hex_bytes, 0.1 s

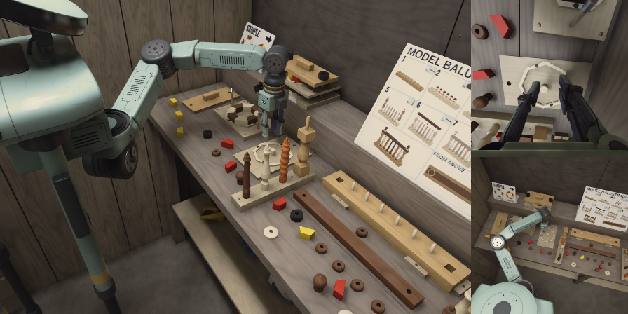R 117 674 1024, -1 100 0, 79 0 61, 35. Base. Camera 763, 0 61 79, 100 0 0

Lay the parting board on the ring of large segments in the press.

7A17DE8428047FF841B54800800800
